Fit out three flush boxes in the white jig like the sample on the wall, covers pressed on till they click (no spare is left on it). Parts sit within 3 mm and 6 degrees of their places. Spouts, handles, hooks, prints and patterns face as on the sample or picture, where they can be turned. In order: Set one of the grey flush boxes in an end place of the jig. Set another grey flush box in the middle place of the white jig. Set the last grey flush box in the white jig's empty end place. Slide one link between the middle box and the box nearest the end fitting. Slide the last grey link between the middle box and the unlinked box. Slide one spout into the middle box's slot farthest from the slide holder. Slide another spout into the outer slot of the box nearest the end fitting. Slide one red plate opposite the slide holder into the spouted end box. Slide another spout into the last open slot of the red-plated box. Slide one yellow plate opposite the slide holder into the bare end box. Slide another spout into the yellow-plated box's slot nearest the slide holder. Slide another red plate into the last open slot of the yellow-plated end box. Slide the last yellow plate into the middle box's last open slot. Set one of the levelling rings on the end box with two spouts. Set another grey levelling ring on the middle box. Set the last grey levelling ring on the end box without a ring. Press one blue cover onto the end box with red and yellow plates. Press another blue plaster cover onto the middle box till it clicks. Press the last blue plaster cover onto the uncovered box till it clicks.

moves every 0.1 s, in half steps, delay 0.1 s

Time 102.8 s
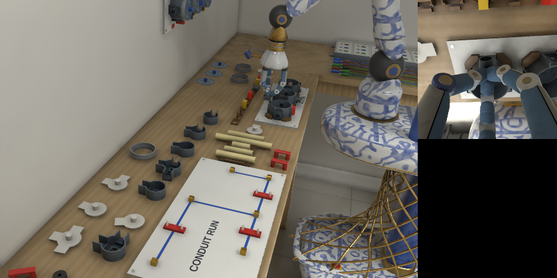C529 R561635595497600499578503563000t500493645i506502645m492504646e630527593

Rt500509495i486494492m516491490
hold
R500500500500502502500
R502500500501504506500
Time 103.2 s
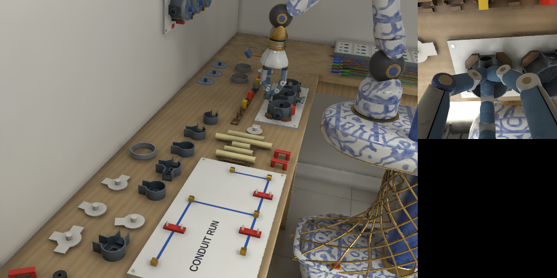C529 R561635595497600499578503562000t500493645i506502645m492504647e630527593

R506502499502504508500
R506504499
R502508500
R500512500
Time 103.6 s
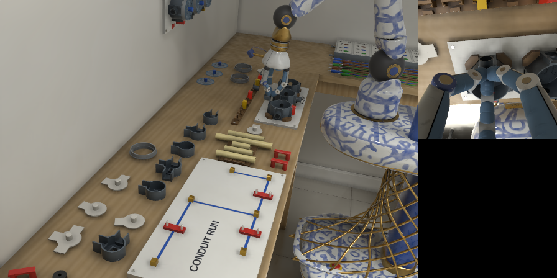C529 R562636595493600500579506561000t500493645i506502645m492504647e632526593

R500514500
R500516500t500511494i485493490m517491488
R500520500t500512493i483492489m520490487
Rt500514492i481491487m521488485
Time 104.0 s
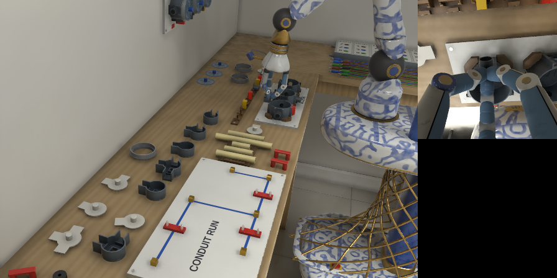C529 R561639595493600500579506561000t500493645i506502645m492504646e630527593

Rt500515491i480490486m522488484
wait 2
R502506500t500508496i490495494m512494493
Rt500500501i499500500m501500500
R500506500t500499500i501501500m499500500
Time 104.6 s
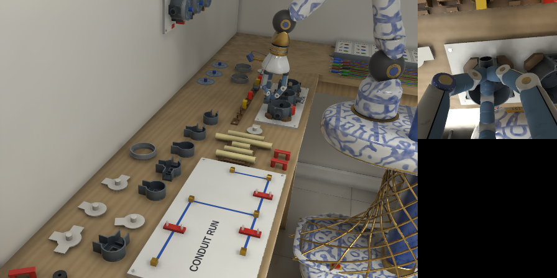C529 R562639595493600500579506561000t500493645i507502645m492504646e630527593

Rt500498500i501501500m499501500
Rt500498499i501501499m499501499
R502500500t500497500i502502500m498501500
R502486500t500491500i508506500m493504499
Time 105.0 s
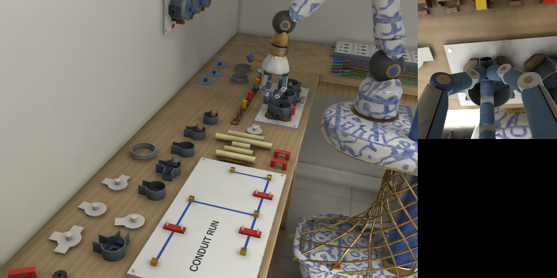C529 R561640595493600500579506561004t500490646i508502645m490505647e630527593

R500472500t500490501i509508501m493504500
R500476500t500494501i507505501m495503500
Ri503503501
hold
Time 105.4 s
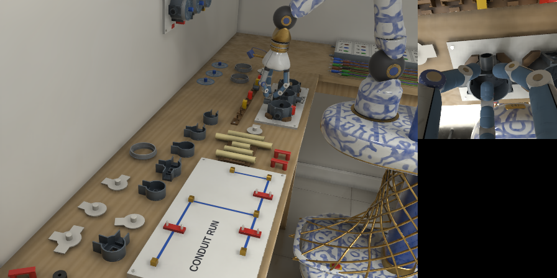C529 R562636594493600500579506561021t500481647i516509646m484509646e632526593

hold
R502500498500496498500t500503500i499499501m502499500
R503500497501490494500t500505500i497498500m504498500
R505500497500488492500t500505500i496498500
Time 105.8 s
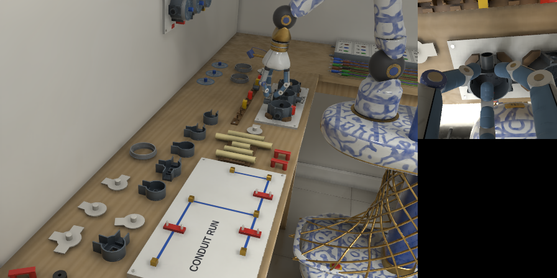C529 R562636594495600500577504563018t500484647i516509647m485508647e631526593

R503500497500490492500t500505500i495498500m504498500
R502500498501494494500t500505500i496498500m504498500
Rt500505500i496498500m504498500
Rt500505500i496497500m504498500
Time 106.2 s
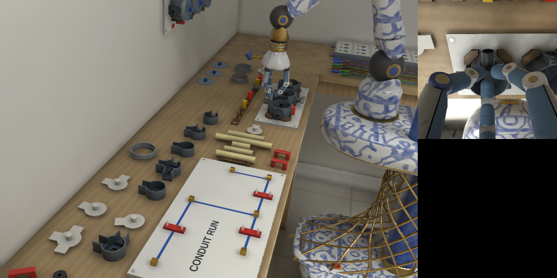C529 R562636594500600500574500567007t500490647i511507647m490506647e630527593

Rt500505500i496497500m504497500
R500512500t500504500i496497500m504497500
R500524500t500503500i495497500m505497500
R502530500t500503499i498499499m503498499
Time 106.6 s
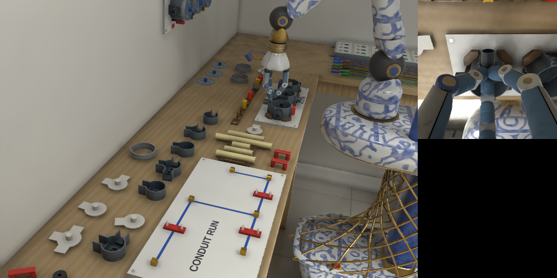C529 R562638594500600500574500567000t500493648i507504647m492504648e628527593

R500534500t500510495i490494494m511494493
R500534500t500516491i482490488m519489487
R500532500t500518489i479487485m522487484
R502528502
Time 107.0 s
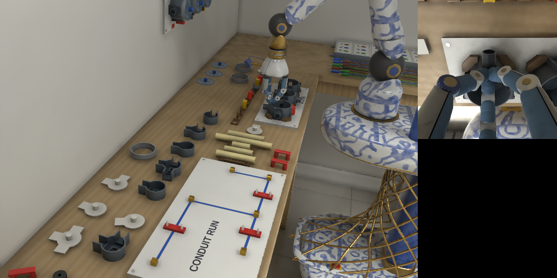C529 R562642593499600500574501567000t500496646i505505646m494505647e626528592

hold
R502524502500500498500
hold
hold
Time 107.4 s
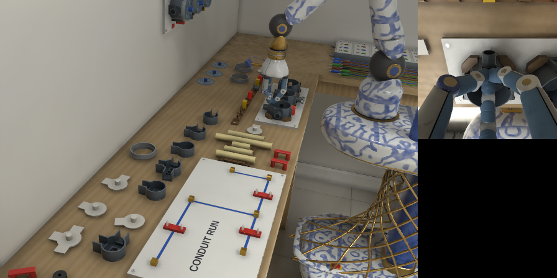C529 R562642594498600499574502567000t500497646i505505646m494505647e626528593

R502510500t500515491m520487484
R502498500t500507495i489491492m513491490
R502486500t500493499i503500498m498499497
R502480500t500483500i513506500m488506499
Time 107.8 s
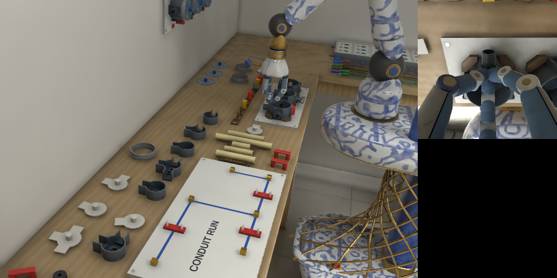C529 R563641593499600500574501567000t500492645i507504645m493504646e627528593

R500484502t500484501i513507501m487507501
Rm489507502
hold
hold
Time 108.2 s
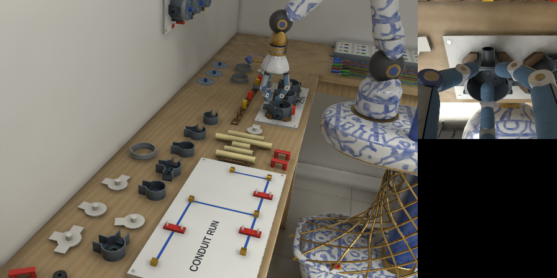C529 R563639594499600500574501567027t500478647i519511646m481511647e628528593

R492486502500470500500t500499500i502501500m498501500
R484474503500438500500
R479478507500414500500t500499500
R477492509500402500500
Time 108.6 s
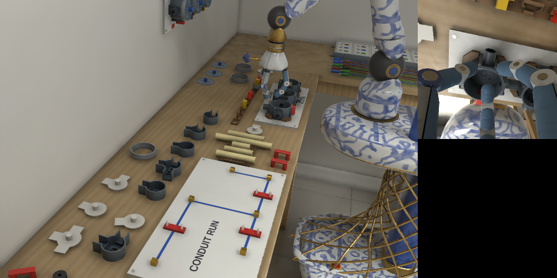C529 R560636594499600499544501590030t500477647i520512646m480512647e628528594

R475498509500394500500
R474500510500392500500e480508519
R474500510500392500500
R474500510500394500500
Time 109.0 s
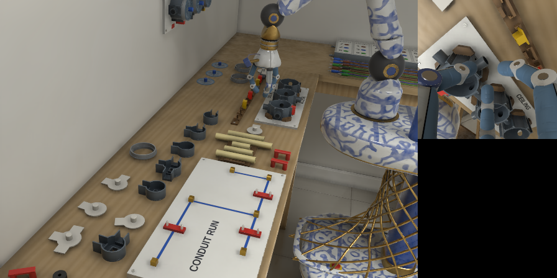C529 R554635597500600500460500592031t500477647i520512646m480512647e623529597

R475500508500392500500
R475500509500392500500
R475500509500394500500
R474500510500394500500
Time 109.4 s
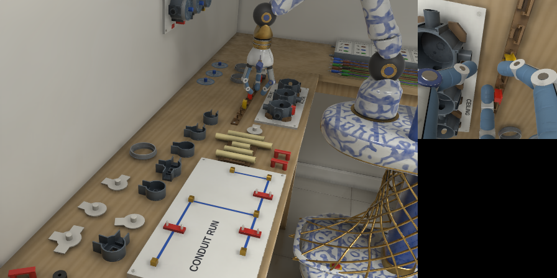C529 R548635598500600500407500537031t500477647i520512646m480512647e619531600

R474500510500392500500
R475500509500392500500
R475502509500394500500
R475508508500400500500
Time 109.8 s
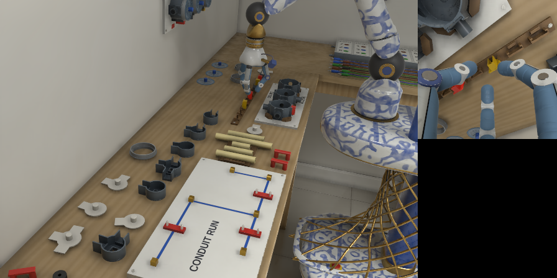C529 R544635600500600500404500470031t500477647i520512646m480512647e615534604

R481524506500420500500
R489534505500446500500
R494526501500472500500
R498510500
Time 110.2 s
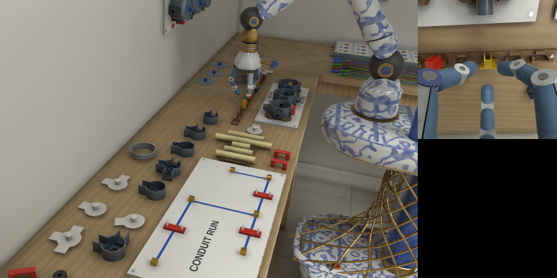C529 R541641601500600500426500433031t500477647i520512646m480512647e610537608

hold
hold
R502526500498500502500t500504500i498499500m503498500
R502548502t500506500i496498500m505497500
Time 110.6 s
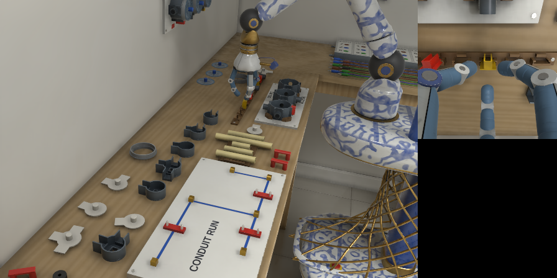C529 R541644601500600500426499433028t500478647i520511646m481511647e610537608

R500538502
R500514500t500506500i496498500m505497500
Rt500506500i496497500m505497500
Rt500506500i496497500m505497500
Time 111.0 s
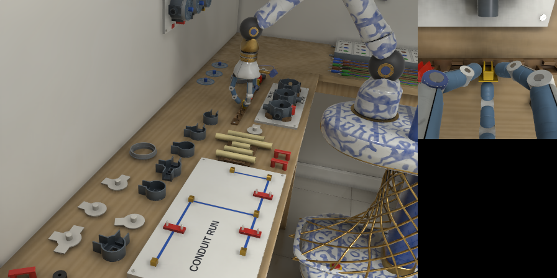C529 R541648601499600499426499433017t500485647i516509647m486508647e608539609

Rt500506500i496497500m505497500
Rt500501500i499500500m505497500
Rt500500499i500500499m505497499
Ri500500499
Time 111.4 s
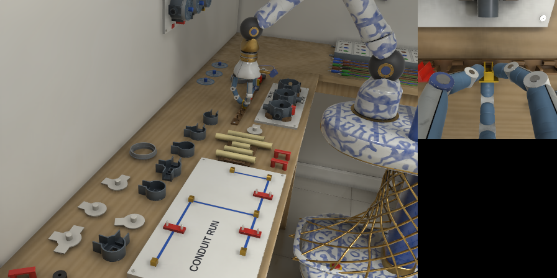C529 R541648601499600499426499433011t500487647i515509647m491505647e608539609

Rt500509496i491494495m507496495
Rt500515493i484490491m513493491
R500494500
R500470500t500513494i485490492m512492492
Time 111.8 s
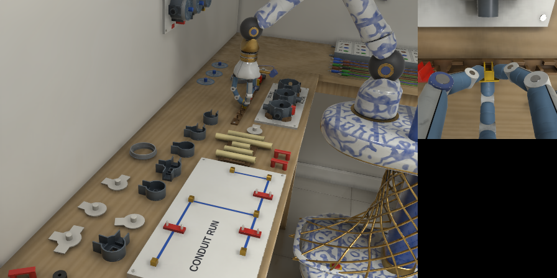C529 R541647601499600499426499433007t500489646i513508646m493505646e608539609

R502444502t500513494i485489491m512492492
R510428508m513492492
R522428516t500514493i483488490m514491491
R549448534499500496500t500516491i481487488m516490489
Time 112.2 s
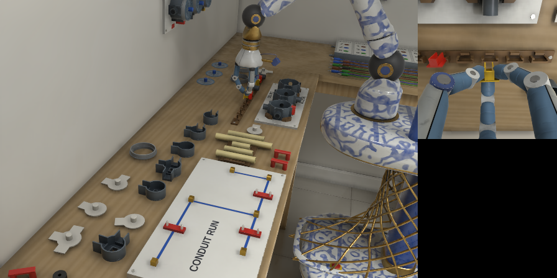C529 R543634603499600499426499433006t500490647i513508646m493505646e616534607

R577472553499500494500t500517491i480486487m517489488
R595490567499500494500
R599496570497500495500
R599500568497500495500i480485487
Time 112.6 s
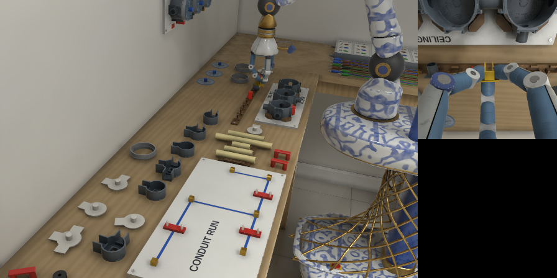C529 R561630615502600498426500433006t500490647i512508646m493505646e630528606

R601502570498500492500
R602500572498500492500
R599500570498500492500
R597506569498500492500
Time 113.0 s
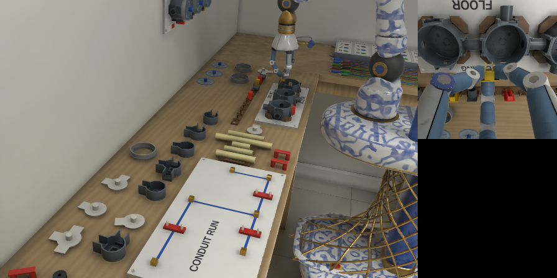C529 R584631632506600496426502433006t500490647i512508646m493505646e640525603

R589512562
R568524549501500494500
R543530529501500496500
R519524514
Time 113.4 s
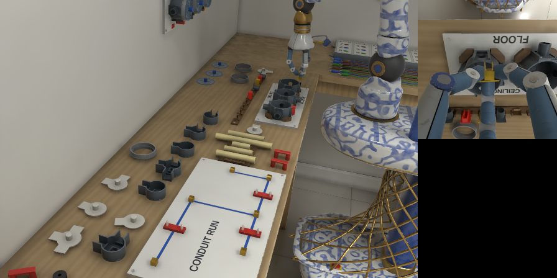C529 R596635641509600496426504433006t500490647i512508646m493505646e643525604

hold
Rt501517490i481484486m516489488
R500500500
hold
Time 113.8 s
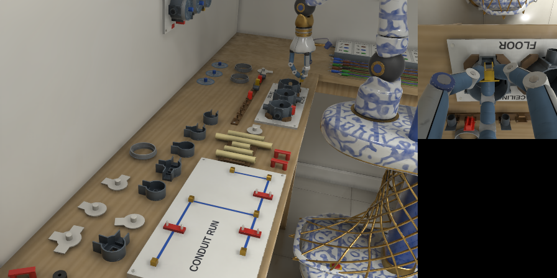C529 R596636641509600496426504433006t500490647i513508646m493504646e643525604

R502502502500504502500
R502504502500508502500
R502508502
R500510500
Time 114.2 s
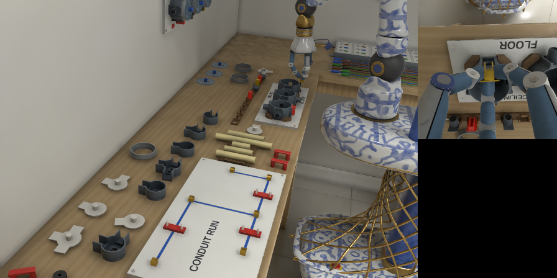C529 R597637642508600496424504435006t500490647i513508646m493504646e643525605

R500512500
R500512500
R500516500
R500516500t501517490m515490489
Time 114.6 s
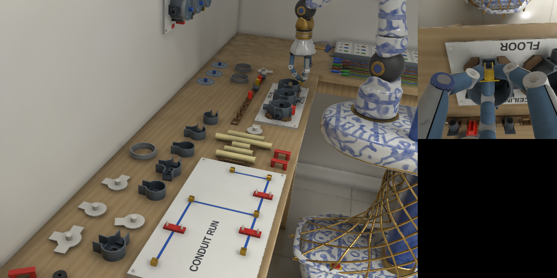C529 R597640641508600496424504435006t500490647i513508646m494504645e642525606

R498512500
hold
R500504500
hold
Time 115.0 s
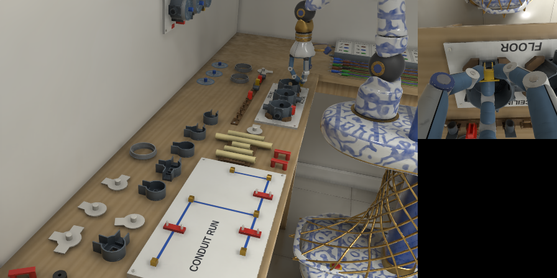C529 R597641642508600496424504435006t500490647i513507646m494504645e641525607

Rt501513493i485488490m511492493
Rt500504498i495496497m504497498
R500504500t500499500i501500500m499500500
Rt500499500i501501500m499501500
Rt500499500i501501500m498501500
